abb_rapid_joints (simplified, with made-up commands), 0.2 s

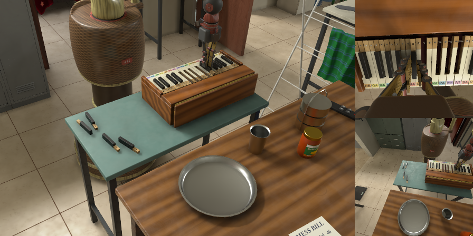R joints -27 19 37 91 0 33 28, 522 250 145, 1 0 -100, -1 -100 0, 11. Torso joints 255. Base. Camera 1565 -721 975, -61 47 -64, 59 81 4
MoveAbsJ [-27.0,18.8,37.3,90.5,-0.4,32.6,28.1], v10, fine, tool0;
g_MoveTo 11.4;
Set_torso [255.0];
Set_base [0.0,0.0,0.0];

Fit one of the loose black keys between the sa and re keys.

MoveAbsJ [-27.0,19.3,37.5,90.3,-0.4,32.0,28.1], v30, fine, tool0;
g_MoveTo 0.4;
Set_base [0.0,0.1,0.0];
